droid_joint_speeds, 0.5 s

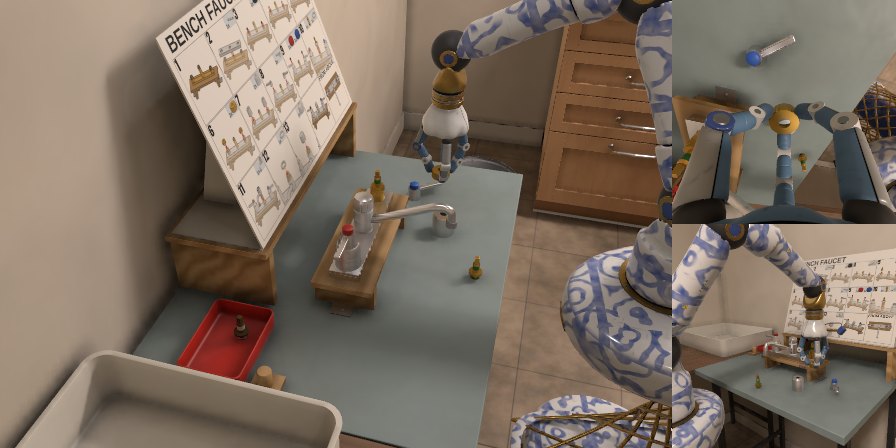R joints 64 32 46 100 -26 59 -166, 463 -221 108, 1 1 -100, -93 37 0, 30, tips 0 -22 146, 19 12 146, -21 12 146. Torso joints 461. Base. Camera 463 954 871, 14 -78 -61, -99 -17 -2

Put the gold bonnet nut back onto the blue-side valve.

[-0.50, 0.22, 0.05, -0.73, -0.07, 0.54, -0.05, 0.89, 0.000, 0.000, 0.000, 0.000, 0.000, 0.000, 0.000, 0.000, 0.000, 0.000, 0.000, 0.000, 0.000]
